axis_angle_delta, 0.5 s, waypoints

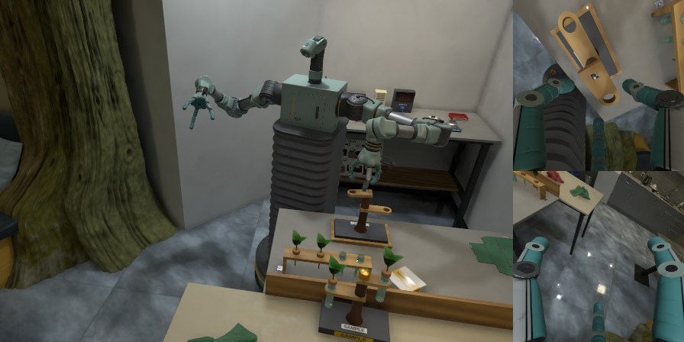R 287 -505 354, 83 33 -45, 34 -94 -6, 142, tips 0 -82 147, 71 41 147, -71 41 147. L 347 345 259, 9 -5 -99, 95 31 7, 77, tips 0 46 146, 40 -23 147, -40 -23 146. Base. Camera 1703 518 1058, -78 -38 -50, -45 90 2

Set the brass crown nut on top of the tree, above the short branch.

right position: 0.0 0.1 0.0
left position: 0.0 0.0 0.7; rotation: -0.13 0.97 -0.22 0.1; gripper: 7.7; thumb: 0.0 0.1 0.0; index: 0.0 0.0 0.0; middle: 0.0 0.1 0.0
base: 0.1 -0.2 0.1
